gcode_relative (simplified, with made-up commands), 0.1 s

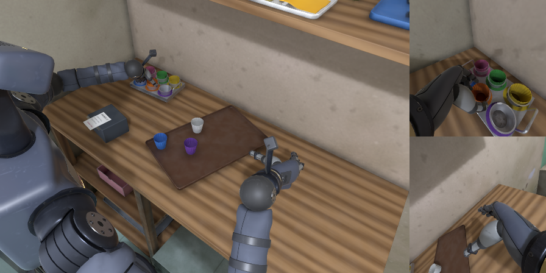R 575 -253 267, 45 76 -47, 81 -57 -14, 96, tips 15 -12 123, 21 106 124, 4 106 125, -13 107 122, -28 104 102. L 626 509 61, 53 -3 -85, -5 -100 0, 36, tips 15 -11 125, 15 -80 126, 6 -43 73, -10 -40 64, -21 -39 58. Base. Camera 92 -531 863, 45 53 -71, 78 -62 3

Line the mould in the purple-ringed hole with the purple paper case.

T2 G91 G1 X0.0 Y0.0 Z0.0 A0.0 B0.0 C0.0 S39.7
